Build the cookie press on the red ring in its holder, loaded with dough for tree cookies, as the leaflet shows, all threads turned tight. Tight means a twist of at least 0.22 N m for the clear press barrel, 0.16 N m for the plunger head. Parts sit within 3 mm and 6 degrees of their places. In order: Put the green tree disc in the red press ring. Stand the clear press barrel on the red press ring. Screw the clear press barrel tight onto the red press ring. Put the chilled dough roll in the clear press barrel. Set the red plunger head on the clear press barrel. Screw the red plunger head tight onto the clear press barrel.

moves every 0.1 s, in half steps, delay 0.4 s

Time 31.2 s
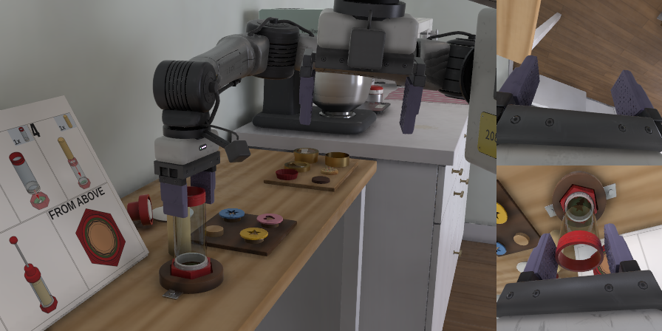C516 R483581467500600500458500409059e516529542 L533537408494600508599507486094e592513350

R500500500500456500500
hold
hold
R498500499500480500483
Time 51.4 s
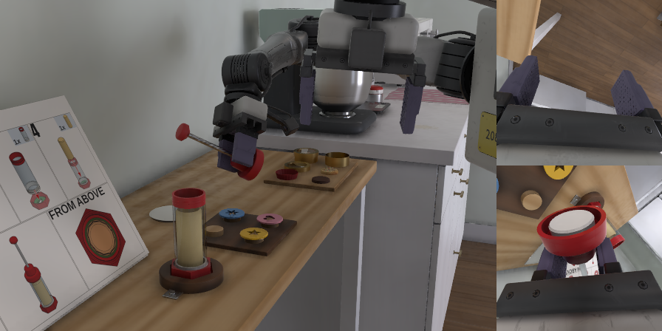C516 R500575503486577438560457433036e541531606 L533537408494599508599507486094e592513350

R437468412465494559500
R433476421468498558500
R433490434476500546500
R442506452484502532500e485596443
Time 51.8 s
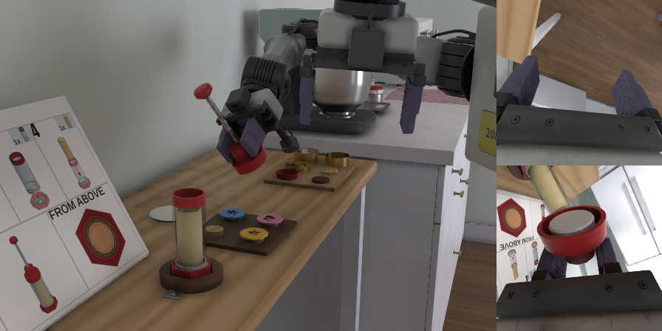C516 R499563484472548417583469454036e535533600 L533537408494600508599507486094e592512350

R460524473491502518500
R480532490
R492520498500502500500
hold
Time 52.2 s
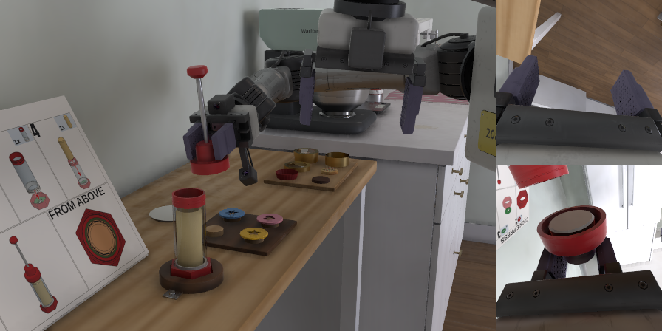C516 R488558468463518409592493461036e528551587 L533537408494600508599507486094e592512350

hold
hold
R499508502
R499514502
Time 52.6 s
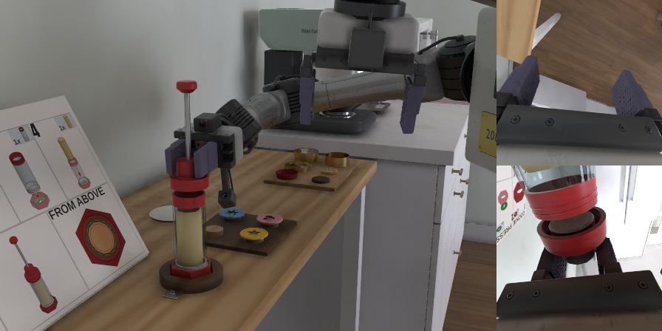C516 R481562463461509408592501461036e527562582 L533536408494600508599507486094e592512350

R499514502
R500512500
R500512500
R500514500e505522498
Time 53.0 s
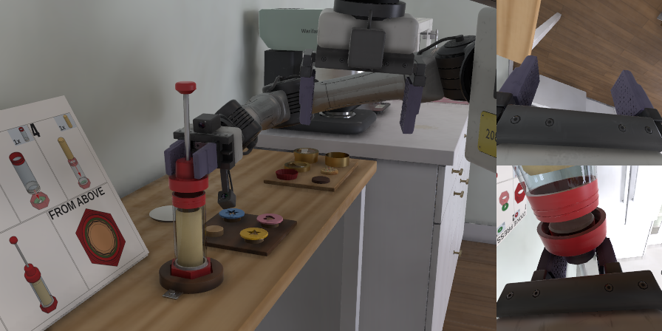C516 R481563463461509408592500461036e527562582 L533536408494600508599507486094e592512350

Re504518497
hold
R500506500
hold
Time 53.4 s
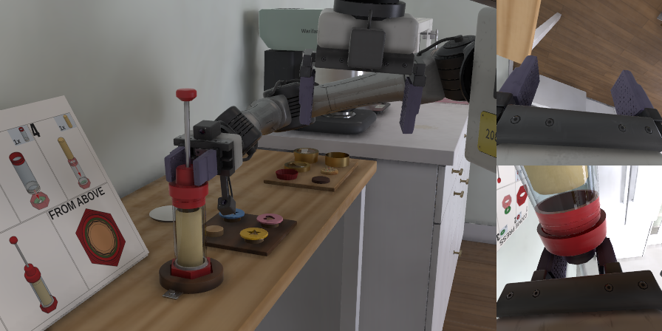C516 R481566463461509408592500461036e528564582 L533536408494600508599507486094e592512350

R502500501
hold
hold
hold
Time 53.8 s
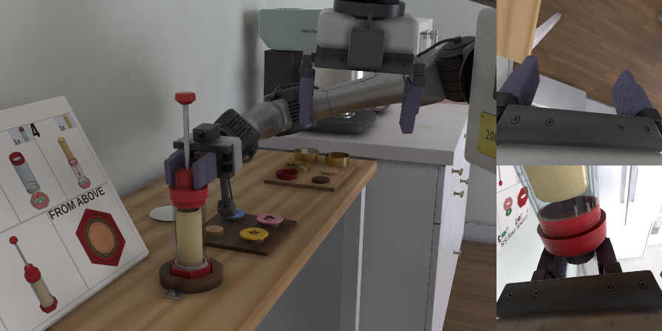C516 R481567463461509408592500461036e528566581 L533536408494599508599507486094e592513350

R500500500500500500518
hold
hold
hold
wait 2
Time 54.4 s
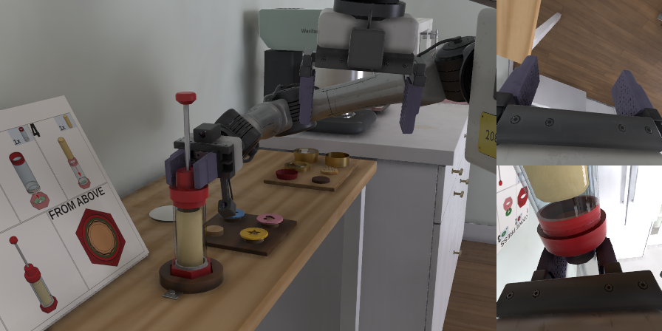C516 R481567463461509408592500461036e528566581 L533536408494600508599507486094e592513350

hold
R498480499504502497500
R497456501510506494500
R496440500523510490500
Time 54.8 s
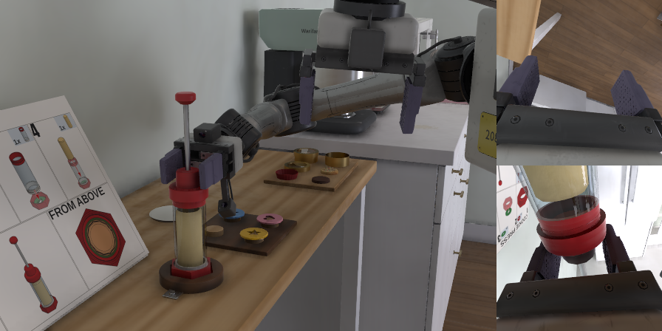C516 R481567463461509408592500461054e528566581 L533536408494600508599507486094e592513350

R496438500536514483500 L500500500
R496442503543518477500
R498454504545520474500
R501462503543520473500
R500466504542520470500
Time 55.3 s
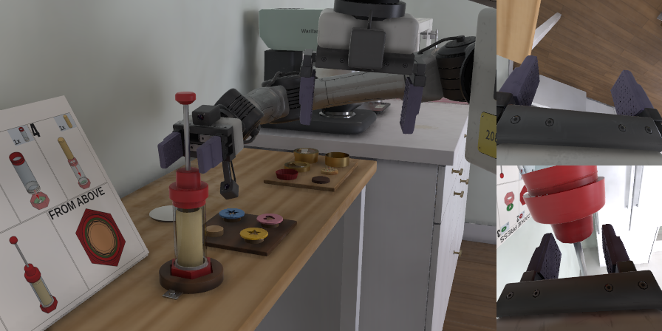C516 R480559463458519411590500457054e525556581 L533537408494600508599507486094e592513350

R502472505542520467500
R504478506542520467500
R504486506540522466500
R504490506538522466500
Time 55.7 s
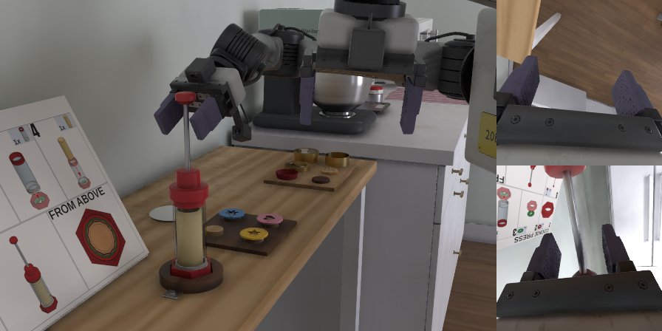C516 R480549463453549427584500446054e521532575 L533537408494600508599507486094e592513350

R505498507535524462500
R507502508534524461486
R507504508532524460500
R506502505529524461500
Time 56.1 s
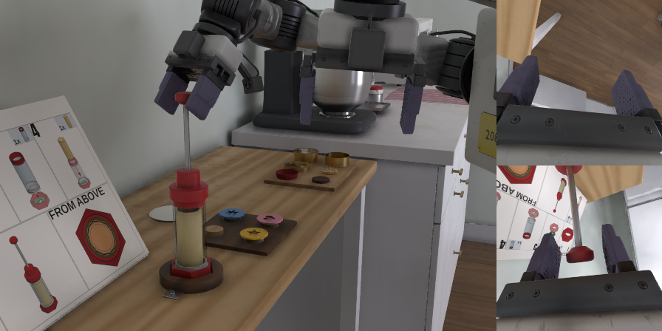C516 R480543465461582457573500432054e520518562 L533537408494600508599507486094e592513350

R504500505524526467500
R505500503516526477500
R504502502508518488500
hold
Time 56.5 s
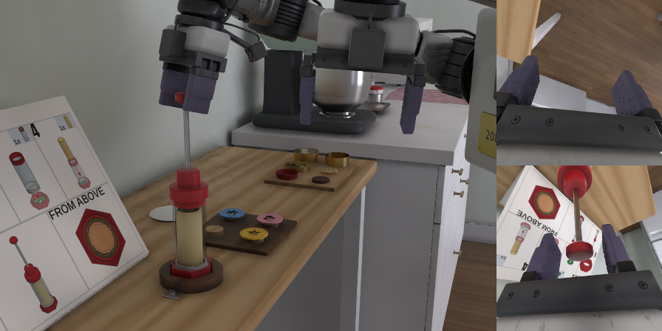C516 R482543466482597486560499420054e519512548 L533537408494600508599507486094e592513350

hold
hold
R498500499500500500478
hold
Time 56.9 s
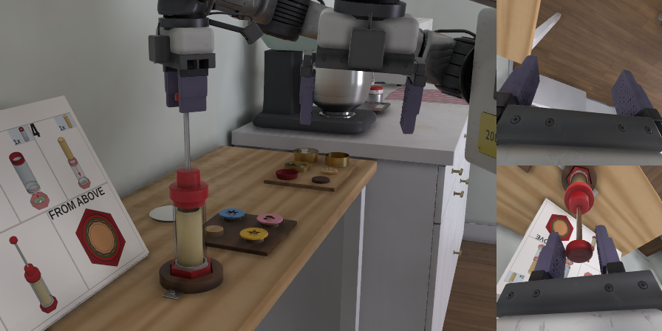C516 R483543467499600500546500411040e520511539 L533536408494600508599507486094e592513350

hold
hold
hold
R500500500500506500500
R500500500500546500500
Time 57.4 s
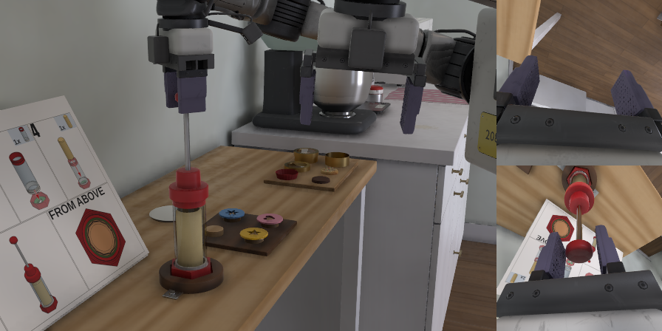C516 R482543467500600500545500410040e520511539 L533537408494600508599507486094e592513350

R500500500500588500500
R500500500498606499500e504484500
R500500500498608499500
R500500500500610500500
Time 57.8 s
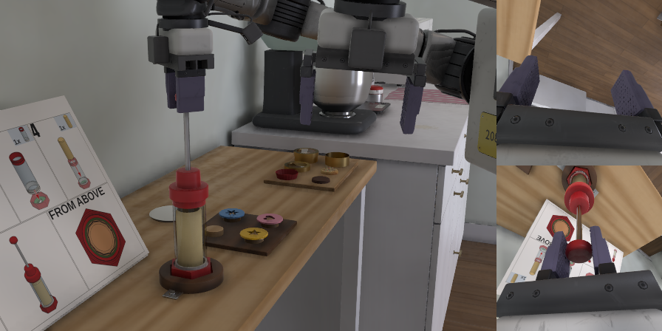C516 R482543467500600500543500410029e520511539 L533537408494600508599507486094e592513350

R500500500500610500500
R500500500500610500500
R500500500500610500500e507482499
R500502500500610500500
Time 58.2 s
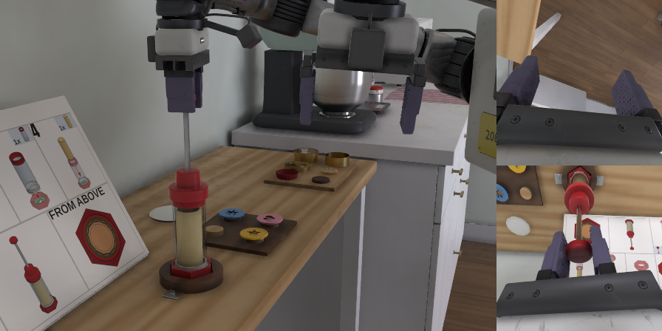C516 R482543467500600500472500404029e520508539 L533537408494600508599507486094e592513350

R500502500500610500500
R500502500500610500500
R500502500500610500500
R500502500500610500500e509478496
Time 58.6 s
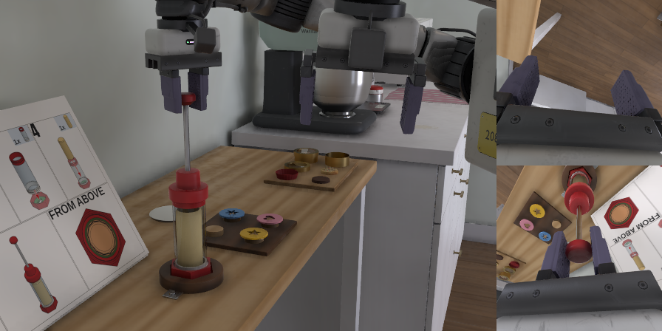C516 R482544467500600500416500446029e522506538 L533537408494600508599507486094e592513350

R500502500500610500500
R500502500501612498500
R500502500501612498500
R502502501500610500500
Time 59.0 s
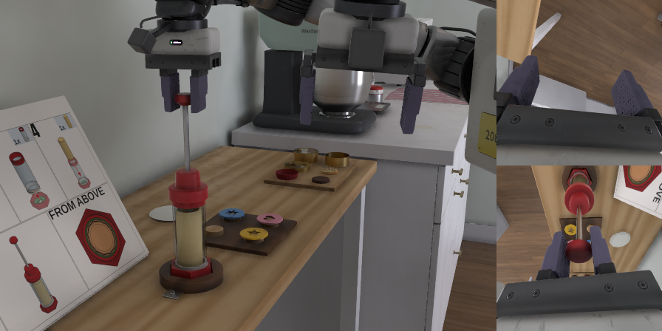C516 R482544467500600500403500526029e523503538 L533537408494600508599507486094e592513350

R502502501500610500500
R500502500501610498500e513476489
R500502500501610498500
R500502500500610500500
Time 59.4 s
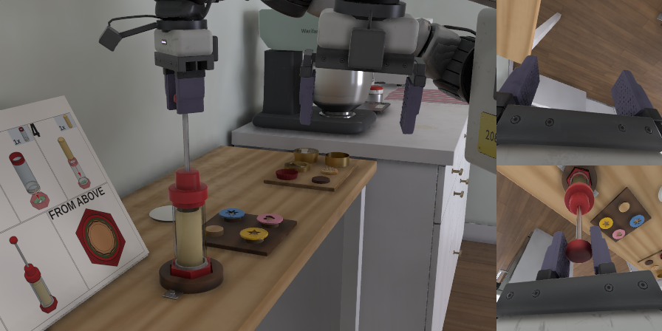C516 R482544467500600500463500593029e525498537 L533537408494600508599507486094e592513350

R500502500502610501500
R500502500500610500500
R500502500500606500510
R500502500500588500509
